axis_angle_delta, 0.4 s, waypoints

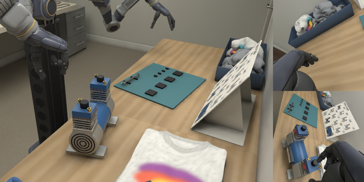R 387 -529 1093, 0 0 -100, 50 87 0, 26, tips 15 18 124, 15 76 126, 6 43 74, -10 40 66, -21 39 60. L 374 447 975, 0 0 -100, -97 -26 0, 96, tips 15 12 123, 21 -106 124, 4 -106 125, -13 -107 122, -28 -104 102. Base. Camera 857 -1070 1425, -33 81 -49, 91 40 5

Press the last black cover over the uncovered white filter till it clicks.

done
